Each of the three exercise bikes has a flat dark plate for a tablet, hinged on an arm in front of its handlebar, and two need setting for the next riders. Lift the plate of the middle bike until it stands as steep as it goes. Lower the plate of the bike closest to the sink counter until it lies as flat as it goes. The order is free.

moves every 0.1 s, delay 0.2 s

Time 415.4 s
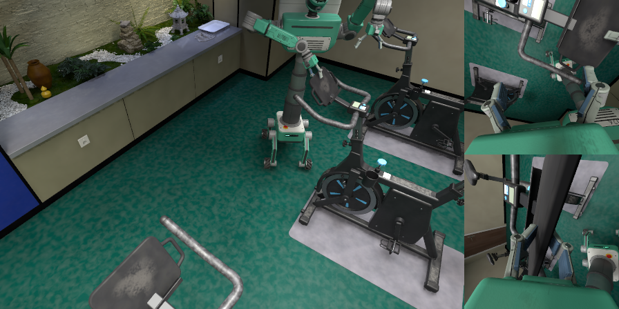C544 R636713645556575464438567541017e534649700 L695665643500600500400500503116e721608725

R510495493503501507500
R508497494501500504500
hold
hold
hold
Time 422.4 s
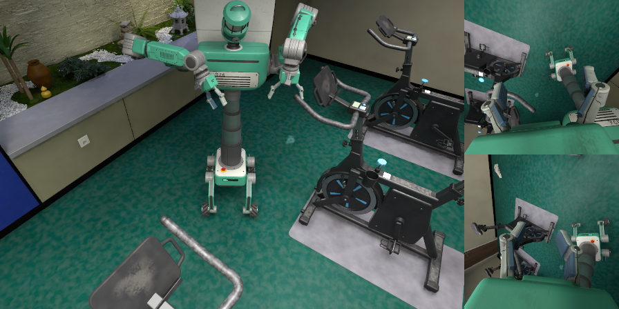C544 R486681515548582468431557545055e385638573 L558666506500600500400500502116e582608588

B570475500
B571474500
B572474499
B572474499
B571475500
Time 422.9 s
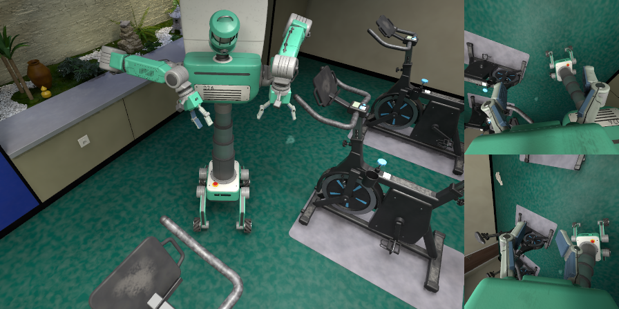C544 R472681479548582468431557545055e371638537 L543666469500600500400500502116e568608551

B570475500
B569476500
B567477500
B564477499
B561478499
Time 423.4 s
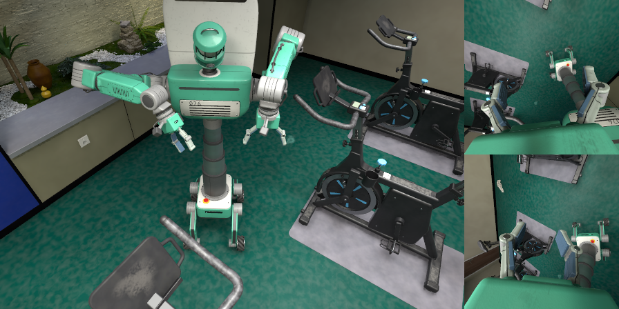C544 R457681442548582468431557545055e357638500 L529666432500600500400500502116e553608514

B558479500
B554481500
B550482500
B546484500
B542485500
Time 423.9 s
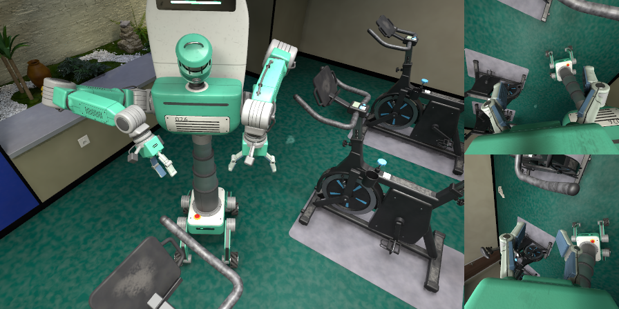C544 R445681410548582468432557545055e345638469 L516666400500600500400500502116e541608483

B536487499
B531489499
B526491500
B521492500
B515494500
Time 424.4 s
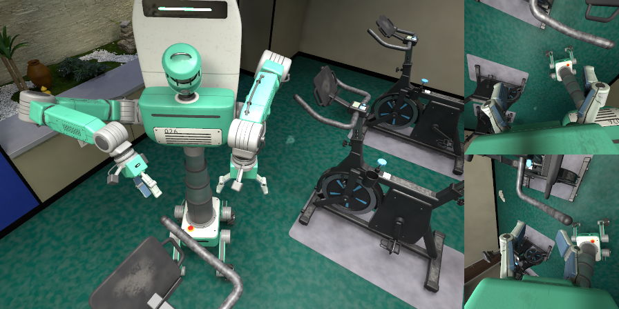C544 R436681389548582468432557545055e337638448 L508666379500600500400500502116e533608462

B510497500
hold
hold
hold
hold
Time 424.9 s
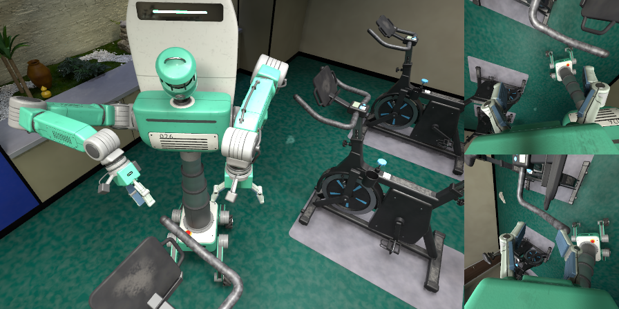C544 R434681382548582468432557545055e334638441 L505666372500600500400500502116e531608455

hold
hold
hold
hold
R493500492
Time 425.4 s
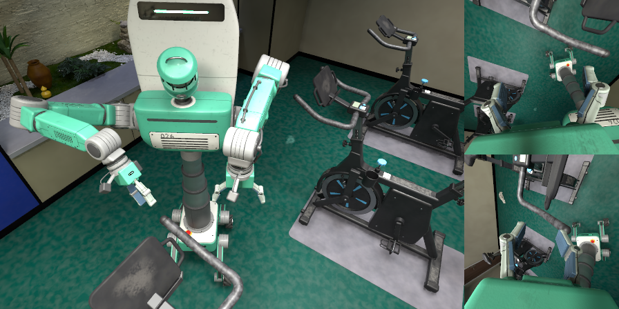C544 R434681382548582468432557545055e334638441 L506666372500600500400500502116e531608455

R485501481
R476504468
R472506461
R471509457
R473511455
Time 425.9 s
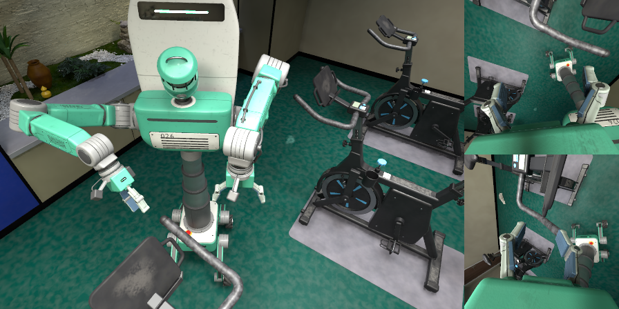C544 R430682377548582468432557545055e332642440 L506666373500600500400500502116e531608455

R479518456
R487525457
R500532464
R511536473499500500500
R518534482
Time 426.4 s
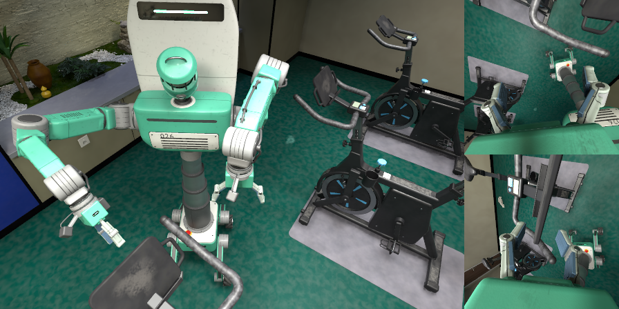C544 R416691351548582469431557545055e335653432 L506666373500600500400500502116e531608455

R518528489
R515519494
R510512497
R505505499500500500500
hold
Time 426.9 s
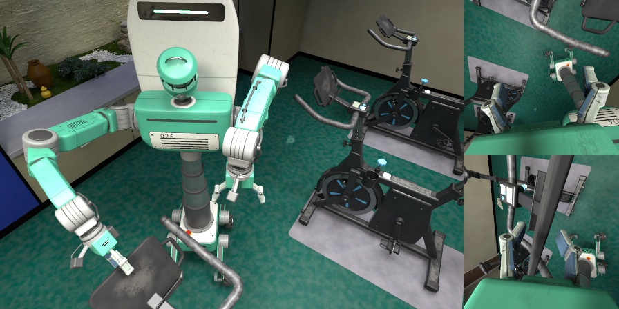C544 R422707341548582469431557545055e343662424 L506666372500600500400500502116e531608455

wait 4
R500498502
hold
hold
hold
R501498502500500500460
R501498502500500500460
R500498501500500500460
R500498501
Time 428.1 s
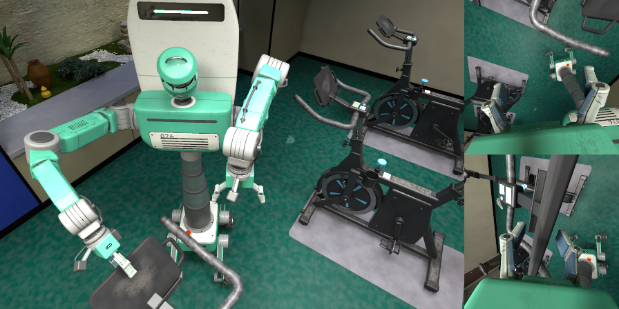C544 R424709340548582469431557545055e344662423 L506666373500600500400500502116e531608455

R500498502500500500460
R501499502500500500478
hold
hold
R500499502498500499500
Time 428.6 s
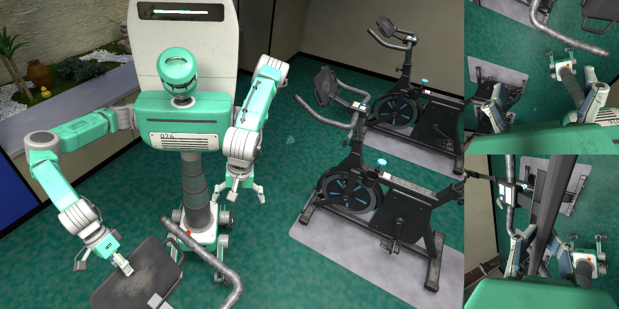C544 R423709340548582469431557545017e344662423 L506666372500600500400500502116e531608455

R498502503496500496500
R495505505494500492500
R492509507492500488500
R490511508491499485500
R489513509490499484500
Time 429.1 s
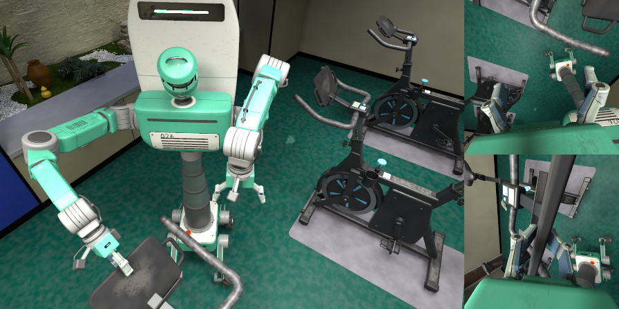C544 R423710340552578465435563543017e339664425 L506666373500600500400500502116e531608455

R489515509490499484500
R490516508490499484500
R492516507491499485500
R494514506492499487500
R496512505494499490500
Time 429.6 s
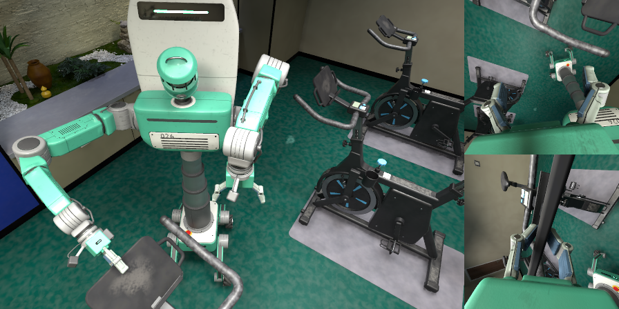C544 R418716344571552452457586528017e323678433 L506666373500600500400500502116e531608455

R497510504495499492500
R498508503497500495500
hold
hold
hold
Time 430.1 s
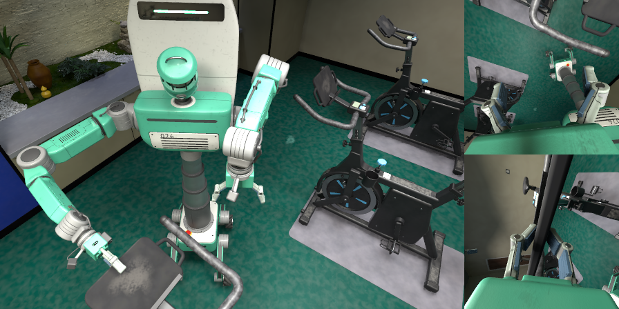C544 R416720345579532448473595517017e317694438 L506666373500600500400500502116e531608455

R499505502502499503538
R500503502504499506500
R501501501505500507500e505478494
R501496500504500506500
R498493503502500504500
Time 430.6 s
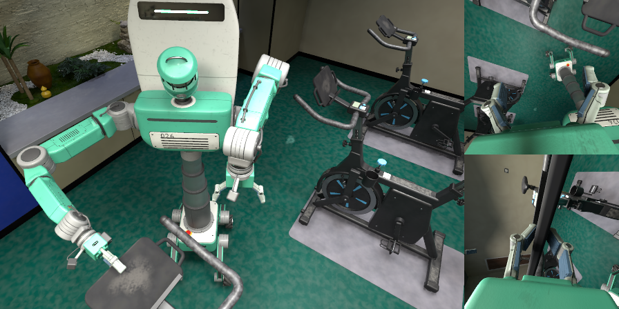C544 R415720345578536449470593520025e317693437 L506666373500600500400500502116e531608455

R494493507
R484489513
R475484518
R467479524
R463477526
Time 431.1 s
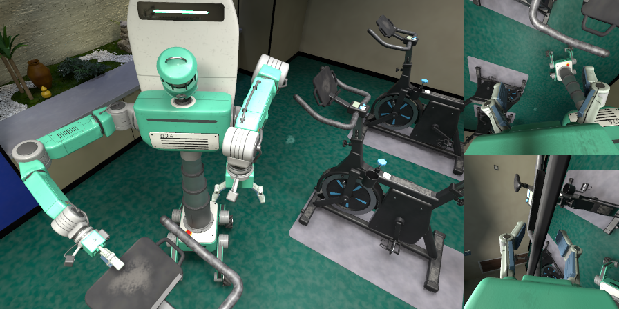C544 R412718347576542450465591523055e316686439 L506666372500600500400500503116e531608455

R464477526
R468479523
R477484518
R485488512
R493494507
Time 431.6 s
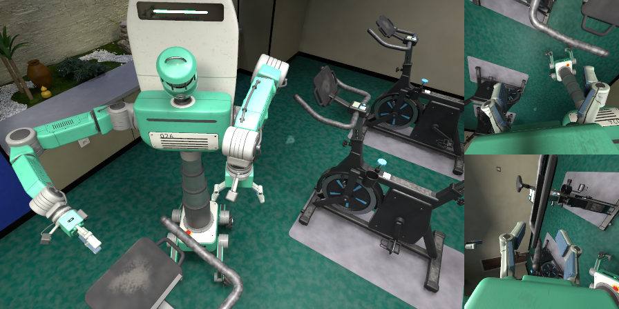C544 R393708359576542450465591523055e302684455 L505665373500600500400500502116e531608455

hold
R502498501
hold
hold
hold
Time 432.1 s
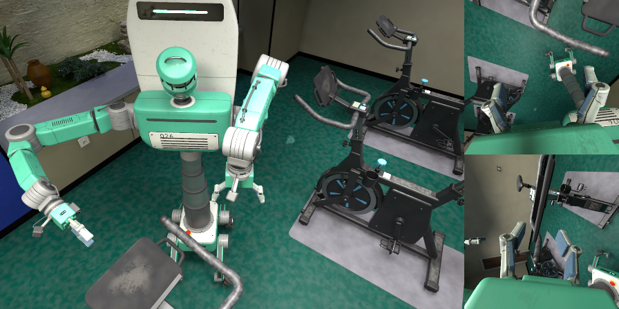C544 R389705362576542450465591523055e300684459 L506666373500600500400500502116e531608455

hold
hold
R502499501
hold
hold
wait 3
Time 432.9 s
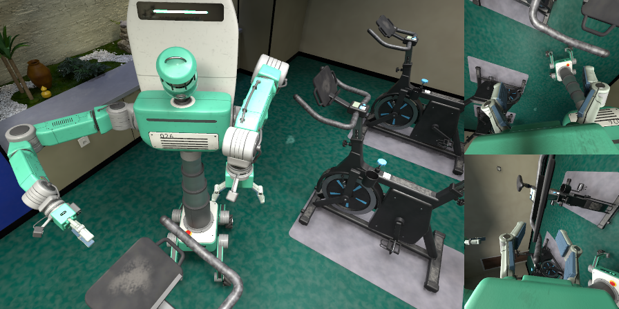C544 R389705362576542450465591523055e300684459 L506666373500600500400500502116e531608455

hold
hold
hold
hold
hold
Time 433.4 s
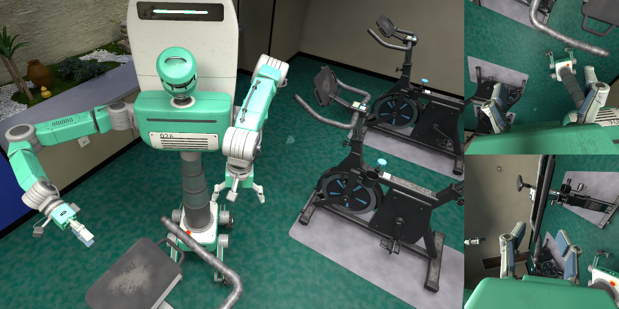C544 R389705362576542450465591523055e300684459 L506666373500600500400500502116e531608455

done
